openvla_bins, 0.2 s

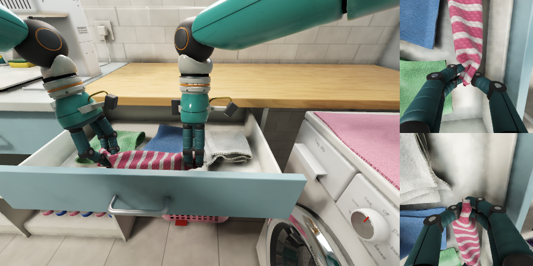R -11 58 380, -1 94 35, -5 35 -94, 0, tips 0 -9 146, 12 6 147, -12 5 146. L -212 56 384, 24 88 41, -7 44 -90, 0, tips 0 7 147, 12 -7 148, -12 -7 147. Base. Head 0 33. Camera 1064, 0 -84 -54

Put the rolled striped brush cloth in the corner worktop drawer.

128 137 133 128 128 128 0 128 128 128 128 128 128 128 128 128 128 136 133 128 128 128 0 128 128 128 128 128 128 128 128 128 128 128 128 128 128
